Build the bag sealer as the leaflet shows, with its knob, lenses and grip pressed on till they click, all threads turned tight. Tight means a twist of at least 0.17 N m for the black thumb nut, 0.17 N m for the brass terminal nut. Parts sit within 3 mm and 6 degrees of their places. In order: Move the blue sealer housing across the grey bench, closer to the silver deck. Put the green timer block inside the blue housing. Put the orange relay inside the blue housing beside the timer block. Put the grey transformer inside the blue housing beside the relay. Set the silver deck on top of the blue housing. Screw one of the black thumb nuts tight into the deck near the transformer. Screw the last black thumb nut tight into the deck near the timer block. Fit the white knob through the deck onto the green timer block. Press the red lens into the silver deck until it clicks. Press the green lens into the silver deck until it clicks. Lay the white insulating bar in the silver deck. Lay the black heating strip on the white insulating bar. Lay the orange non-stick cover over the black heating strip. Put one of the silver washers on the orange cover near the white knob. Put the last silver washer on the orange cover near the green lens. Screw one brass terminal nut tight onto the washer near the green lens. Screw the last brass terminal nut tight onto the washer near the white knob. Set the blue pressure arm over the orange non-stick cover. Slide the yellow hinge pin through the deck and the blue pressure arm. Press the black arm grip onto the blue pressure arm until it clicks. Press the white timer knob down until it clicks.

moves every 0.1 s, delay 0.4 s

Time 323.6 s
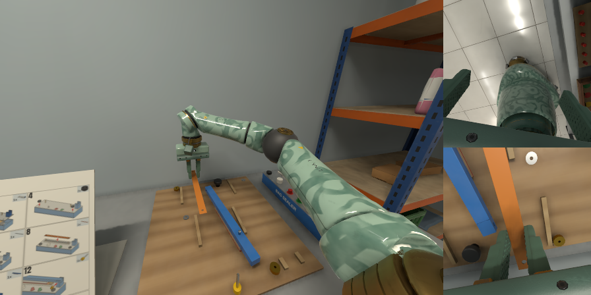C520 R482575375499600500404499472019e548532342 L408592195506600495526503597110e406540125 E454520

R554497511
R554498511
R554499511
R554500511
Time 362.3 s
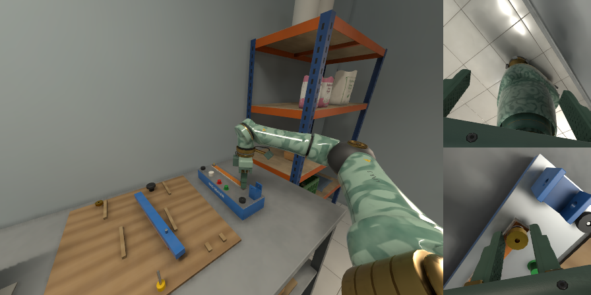C520 R524587376500600500510500400032e583539335 L408592195506600495526504596110e406540125 E454520

R500499499500479499500
hold
R501500500500500500500
R501500500500500500468
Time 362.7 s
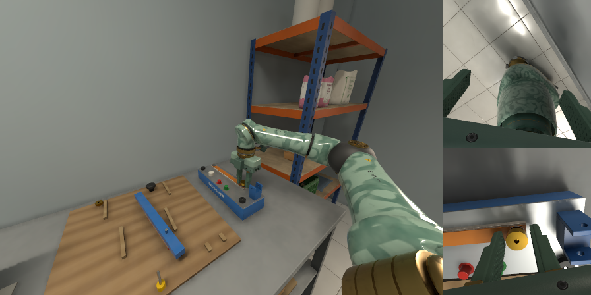C520 R524587376499600500576501435032e583538334 L408592195506600495526504596110e406540125 E454520

hold
hold
hold
R500499499500513500500e501497500
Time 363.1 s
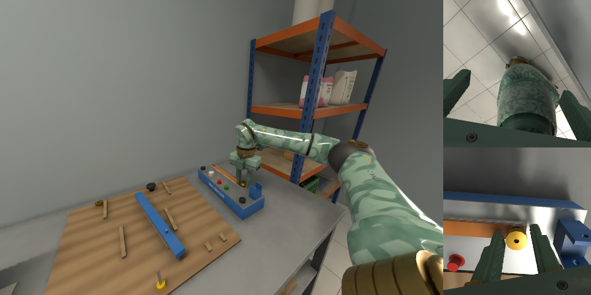C520 R524587376500600500579500438024e583538335 L408592195506600495526504596110e406540125 E454520

R500499499500535500500
R500499499500550501500
R500499499499555501500
R500499499499555501500
R500499499500556500500
